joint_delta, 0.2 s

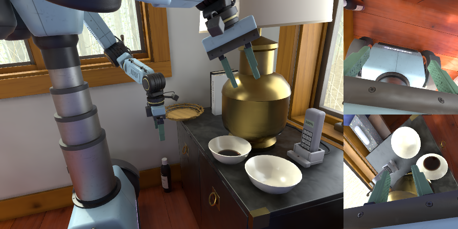R joints 43 56 -56 111 44 -85 -19, 464 -323 845, 35 -15 -93, -85 37 -37, 40. L joints 27 11 -77 78 29 -75 67, 293 20 581, 0 0 -100, 0 -100 0, 110. Torso joints 276. Camera 197 -754 955, 18 91 -36, 97 -23 -8

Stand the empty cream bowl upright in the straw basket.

R504502501503504496500500 L501503501509500494502500 T476
